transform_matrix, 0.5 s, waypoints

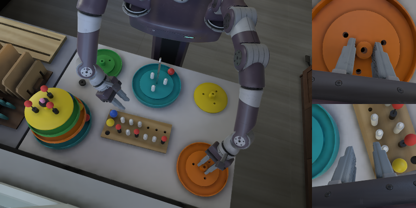R 488 -160 120, 12 56 -82, 98 -22 -1, 32. L 676 223 40, 39 -33 -86, -65 -76 0, 31. Base. Camera 837 -24 887, -44 0 -90, -16 98 8
right matrix: 0.188 0.975 0.117 0.488 0.797 -0.221 0.562 -0.160 0.574 -0.013 -0.819 0.120; gripper: 0.032
left matrix: 0.651 -0.653 0.386 0.676 -0.561 -0.757 -0.334 0.223 0.511 0.001 -0.860 0.040; gripper: 0.031
base: 0.000 0.000 0.000

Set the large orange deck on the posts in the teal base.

right matrix: 0.188 0.975 0.116 0.488 0.797 -0.221 0.562 -0.160 0.574 -0.013 -0.819 0.120
left matrix: 0.652 -0.653 0.385 0.676 -0.561 -0.757 -0.334 0.222 0.510 0.002 -0.860 0.054; gripper: 0.000
